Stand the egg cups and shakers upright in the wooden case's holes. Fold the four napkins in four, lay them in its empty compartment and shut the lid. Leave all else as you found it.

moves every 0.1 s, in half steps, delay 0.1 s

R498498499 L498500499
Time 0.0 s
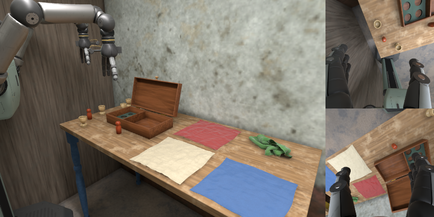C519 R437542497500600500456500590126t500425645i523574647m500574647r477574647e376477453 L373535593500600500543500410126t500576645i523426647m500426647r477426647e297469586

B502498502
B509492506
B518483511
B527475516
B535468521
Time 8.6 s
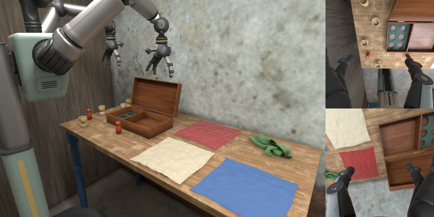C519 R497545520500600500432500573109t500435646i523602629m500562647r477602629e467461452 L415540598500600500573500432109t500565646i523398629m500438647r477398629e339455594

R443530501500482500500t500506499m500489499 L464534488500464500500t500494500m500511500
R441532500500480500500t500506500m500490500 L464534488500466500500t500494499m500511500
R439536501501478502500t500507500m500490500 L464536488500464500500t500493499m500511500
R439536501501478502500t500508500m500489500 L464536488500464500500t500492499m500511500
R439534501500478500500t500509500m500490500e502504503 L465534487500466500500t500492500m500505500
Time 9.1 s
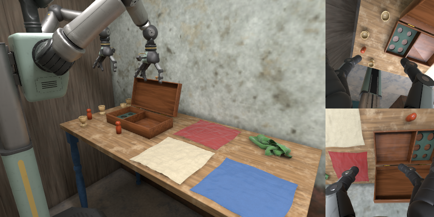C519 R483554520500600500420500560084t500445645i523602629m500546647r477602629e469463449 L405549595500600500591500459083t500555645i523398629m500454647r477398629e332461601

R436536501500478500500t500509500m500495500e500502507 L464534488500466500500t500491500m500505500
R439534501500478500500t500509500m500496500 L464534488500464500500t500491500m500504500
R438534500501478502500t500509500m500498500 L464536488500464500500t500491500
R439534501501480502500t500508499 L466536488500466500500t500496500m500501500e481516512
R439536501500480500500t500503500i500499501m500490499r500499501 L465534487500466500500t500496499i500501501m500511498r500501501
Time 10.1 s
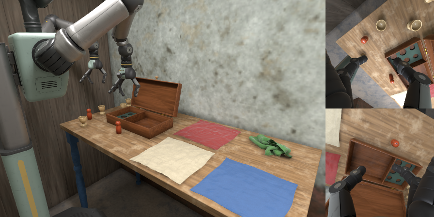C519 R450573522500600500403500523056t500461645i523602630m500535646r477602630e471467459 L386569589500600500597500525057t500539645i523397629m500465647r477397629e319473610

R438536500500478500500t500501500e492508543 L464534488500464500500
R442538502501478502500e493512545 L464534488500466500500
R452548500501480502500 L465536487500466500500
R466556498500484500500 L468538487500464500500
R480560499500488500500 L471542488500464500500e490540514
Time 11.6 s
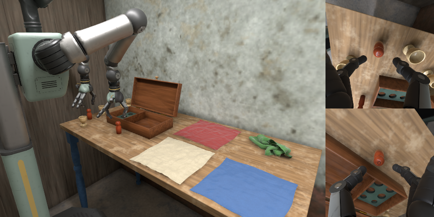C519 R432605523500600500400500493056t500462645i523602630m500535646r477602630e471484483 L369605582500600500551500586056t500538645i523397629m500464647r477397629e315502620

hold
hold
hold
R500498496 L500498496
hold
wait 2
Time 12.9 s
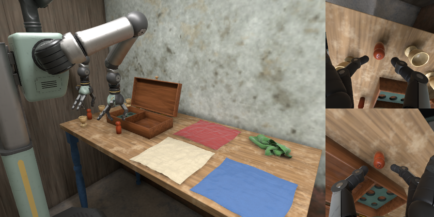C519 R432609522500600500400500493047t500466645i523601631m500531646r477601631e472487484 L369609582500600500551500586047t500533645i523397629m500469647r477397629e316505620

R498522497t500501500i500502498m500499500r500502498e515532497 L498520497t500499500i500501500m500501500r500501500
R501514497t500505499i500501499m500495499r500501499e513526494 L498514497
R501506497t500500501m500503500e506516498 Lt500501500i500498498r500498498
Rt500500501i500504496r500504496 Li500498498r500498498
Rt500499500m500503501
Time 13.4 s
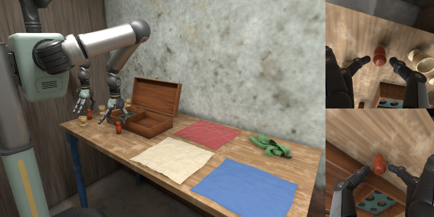C519 R433614522500600500400500492038t500470645i523599632m500526646r477599632e474494484 L369614582500600500551500586041t500530645i523401632m500472646r477401632e317509620

Rt500502500i500504497m500499501r500504497 Lt500498500i500497497m500502500r500497497
Rt500506500m500496501 Lt500495500m500505500
Rm500495500
Rt500505500m500495500 Lt500495500m500505500
Rt500506500m500494500 Lt500495500m500505500
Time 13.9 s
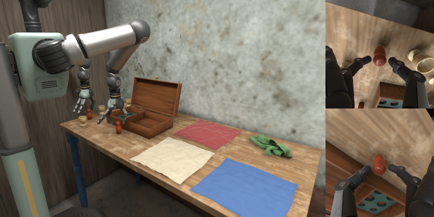C519 R432614522500600500400500492034t500473645i523602630m500526647r477602630e474494485 L369614582500600500551500586034t500527645i523402633m500475646r477402633e317509620

Rt500506500m500495500 Lt500495500m500505500
Rt500506500m500495500 Lt500495500m500505500
Rt500503499m500495498 Lt500498499m500504499
Rt500506498i500496503m500489496r500496503 Lt500495498i500498498m500510496r500498498
Rt500510496i500494505m500483493r500494505 Lt500491497i500502501m500516494r500502501
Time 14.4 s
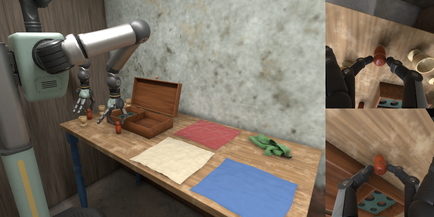C519 R432614522500600500400500492026t500478646i523603629m500522647r477603629e474494484 L369614582500600500551500586027t500523645i523402633m500479647r477402633e317509620

Ri500494505m500483494r500494505 Lt500490496i500505504r500505504
Rt500512496i500494505m500483494r500494505 Lt500489497i500505504m500515495r500505504
Rt500511496i500494505r500494505 Li500503502r500503502
Ri500493505r500493505 Lt500489497i500502502r500502502
Ri500493504r500493504 Li500502501r500502501
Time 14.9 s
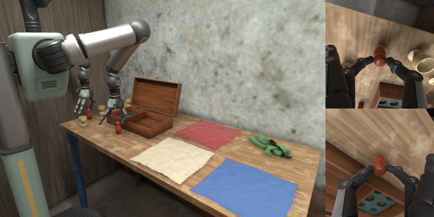C519 R432614522500600500400500492024t500479645i523595636m500520646r477595636e474494485 L369614582500600500551500586025t500523645i523409638m500480646r477409638e317509620

hold
Ri500494504r500494504 L501492497
Ri500493504r500493504 L502480499
L504462500
Ri500497501r500497501 L506446501
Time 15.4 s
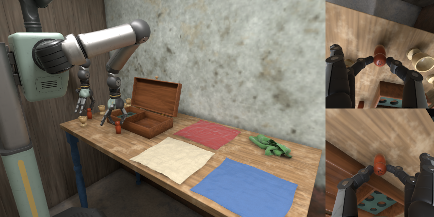C519 R432614522500600500400500492024t500479645i523585642m500521646r477585642e474494485 L369612582500600500551500586025t500523645i523415642m500480646r477415642e316508620

Ri500498501r500498501 L507434503
Ri500497501r500497501 L511426502
L527428504500496500500
L544444505500490500500
L568468506500484500500e564464497
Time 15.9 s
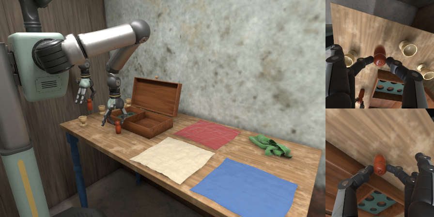C519 R432614522500600500400500492024t500479645i523579645m500521646r477579645e474494484 L373595583500600500550500587025t500523645i523415643m500480646r477415643e314500619

L590488506500478500500
L599498506500474500500
L599500506500474500500
L597500507502474499500
L597500507502474499500e586494483
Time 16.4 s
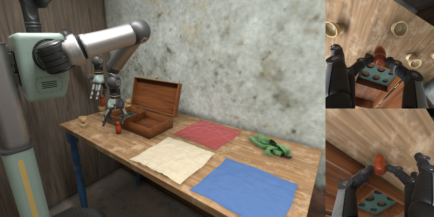C519 R433614522500600500400500492024t500479645i523578645m500521646r477578645e474494484 L396591585500600500531500595025t500523645i523415643m500480646r477415643e336494618

L600498507502474499500e586494478
L600498507502476499500e582500476
L599498506501476497500e579502471
L596500505499474498500
L590502506502476499500
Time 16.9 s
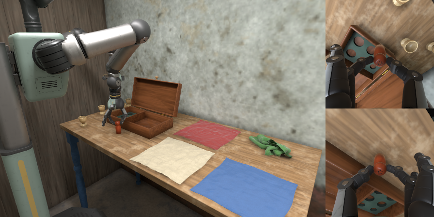C519 R432614522500600500400500492024t500479645i523578645m500521646r477578645e474494485 L420591587500600500511500599025t500523645i523415643m500480646r477415643e359493612

L574510505502480499500
L547530503502486499500
L520546501
L504554500
L500552500
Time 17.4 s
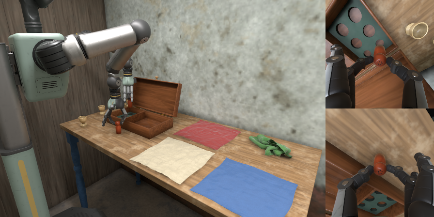C519 R433614522500600500400500492024t500479645i523578645m500521646r477578645e474494484 L440597588499600500492500600025t500523645i523415643m500480646r477415643e374499605

L497540499
L497524499
L497510499
hold
hold
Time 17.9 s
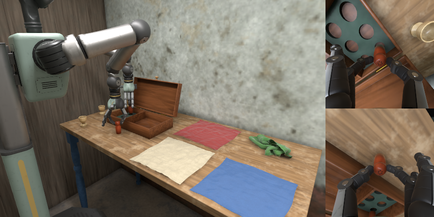C519 R433614522500600500400500492024t500479645i523578645m500521646r477578645e474494484 L440606589500600500492500600025t500523645i523415643m500480646r477415643e375504605

L498500497
L496502498
L496506498
L494506499
L496506498
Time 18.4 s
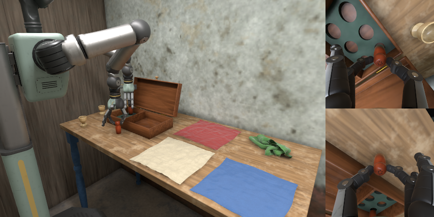C519 R432614522500600500400500492024t500479645i523578645m500521646r477578645e474494484 L440608588500600500492500600025t500523645i523415643m500480646r477415643e375505605

L496504498
hold
hold
hold
L499502498
L499506498
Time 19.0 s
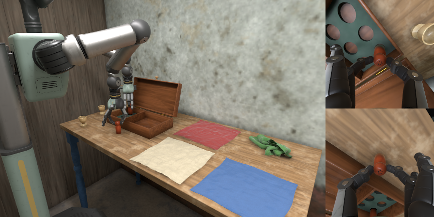C519 R432614522500600500400500492024t500479645i523578645m500521646r477578645e474494484 L439609588500600500492500600025t500523645i523415643m500480646r477415643e375506606

L499508498
L497508499
L497508499
L497508499
L499506498
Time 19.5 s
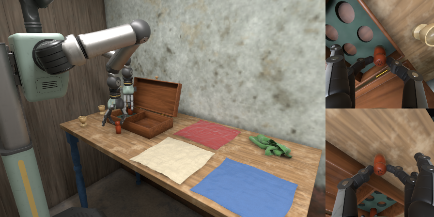C519 R432614522500600500400500492024t500479645i523578645m500521646r477578645e474494484 L439611588500600500493500600025t500523645i523415643m500480646r477415643e375507606

L499504498
L499502498
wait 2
Lt500492497i500497498m500512496r500497498
Lt500497499i500499499m500504499r500499499
Lt500501500i500499500m500499500r500499500
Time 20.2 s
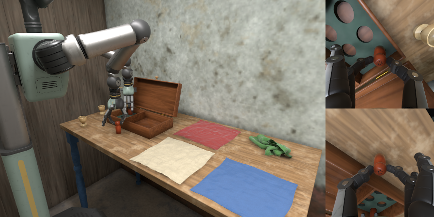C519 R432614522500600500400500492024t500479645i523578645m500521646r477578645e474494484 L439612588500600500492500600025t500523645i523415643m500480646r477415643e375508606

hold
Lt500501500i500498499r500498499
Lt500501500m500499500
Lt500503500i500498498m500497500r500498498
Lt500507500i500493495m500493500r500493495
Li500490493r500490493
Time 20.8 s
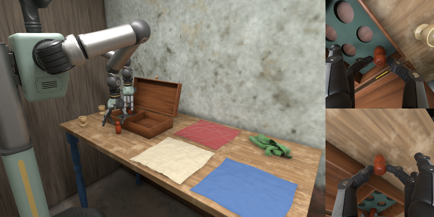C519 R432614522500600500400500492024t500479645i523578645m500521646r477578645e474494484 L439612588500600500492500600030t500525645i523415642m500477647r477415642e375508606

Lt500504500i500490493r500490493
Li500487490r500487490
hold
Li500493494r500493494
hold
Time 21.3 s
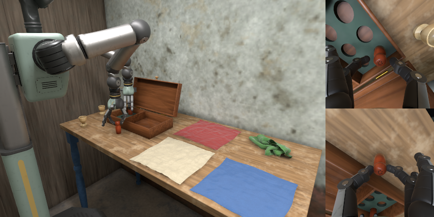C519 R432614522500600500400500492024t500479645i523578645m500521646r477578645e474494484 L439612588500600500492500600042t500530645i523405636m500471647r477405636e375508606

Li500497498r500497498
Li500495496r500495496
Li500496497r500496497
R499498498 Li500495496r500495496
R500492500 L499492498i500496496
R500480500 L499482498i500497497r500497497e499482498
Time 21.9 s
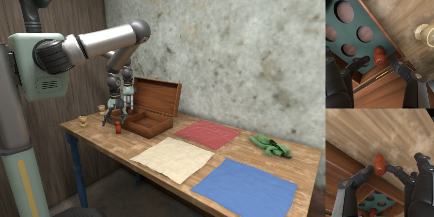C519 R432614522500600500400500492024t500479645i523578645m500521646r477578645e474494484 L439612588500600500492500600042t500530645i523401632m500471647r477400632e375508606

R501462502 L499466498i500497497
R500446504 L496454498500502500500t500502500m500498500r500497497
R502432506 L489454505500508500500t500505500m500495500
R501426509e490448478 L478466514500516500500t500509500m500492500
R508430523e486450485 L469480525500524500500t500511500i500496496m500489500
